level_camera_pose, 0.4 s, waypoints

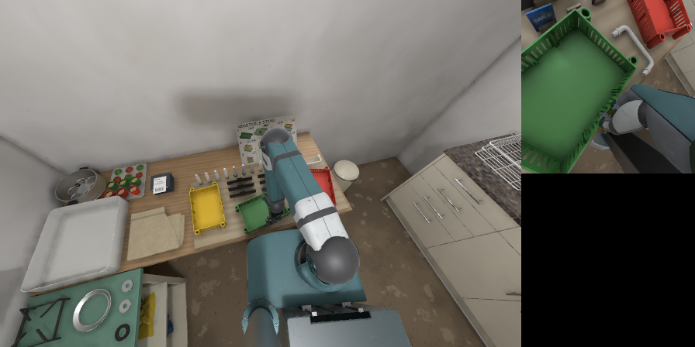R 40 1009 310, -55 80 -25, 76 60 24, 0, tips 23 54 116, 21 42 63, 5 41 111. Base. Head -4 58. Camera 1080, 0 84 54, 100 0 0
R510752327445580475576560524000t500500500i500500500m500500500 B500500500 E500500

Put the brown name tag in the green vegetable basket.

Rt509500500
